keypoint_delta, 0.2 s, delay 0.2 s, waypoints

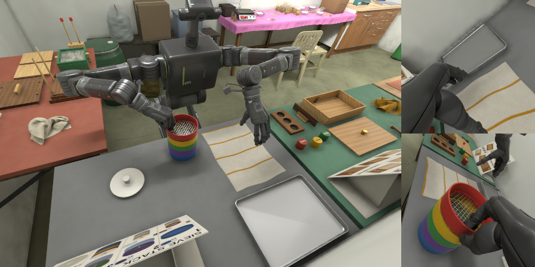R -110 580 593, 19 98 -3, 98 -19 -4, 0, tips 15 36 124, 23 50 125, 6 53 125, -10 43 56, -22 42 51. L 228 557 557, 0 100 0, -42 0 91, 96, tips 15 12 123, 21 -106 124, 4 -106 125, -13 -107 122, -28 -104 102. Base. Camera 736, 4 72 70, 100 -5 0

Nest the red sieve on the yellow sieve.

R500506500505500500496501500t503509498i500499500m500497499r500500500l501499501 L500500500 B500500500
